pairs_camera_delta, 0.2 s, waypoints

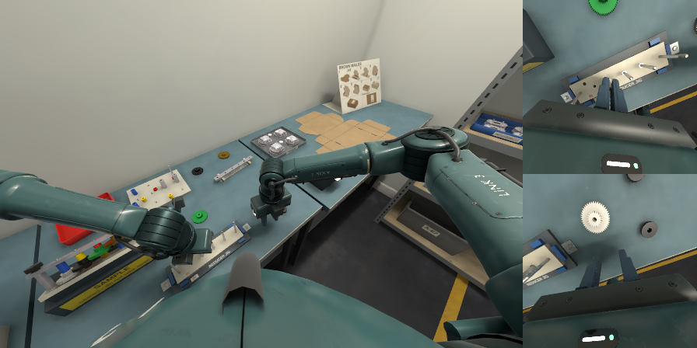R 28 148 571, 0 72 70, 89 -32 33, 33. L -171 204 474, -1 53 85, 100 -3 3, 4. Base. Camera 543, 0 -72 -70

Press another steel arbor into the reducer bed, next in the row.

R: position x=+0 y=+0 z=+0 | L: position x=+0 y=+2 z=+2 rotation rx=+0.0 ry=+5.9 rz=+5.7 grip=-4 | base forward=+0 left=+0 turn_left=+0.0
